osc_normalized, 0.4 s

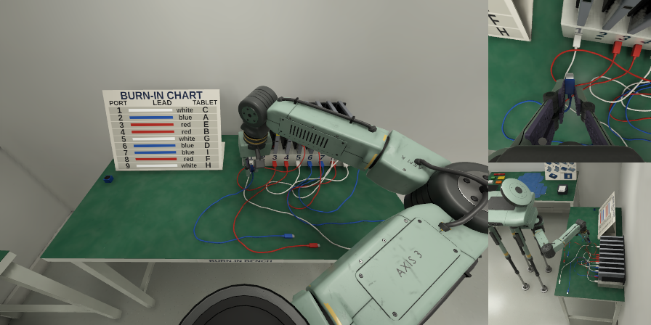R 682 -24 908, 20 3 -98, 14 -99 0, 15. Base. Head 0 43. Camera 238 0 1352, 73 0 -69, 0 -100 0

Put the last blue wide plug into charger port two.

[0.354, -0.261, -0.223, 0.004, -0.009, -0.204, 1.00, 0.000, 0.000, 0.000, 0.000, 0.000]
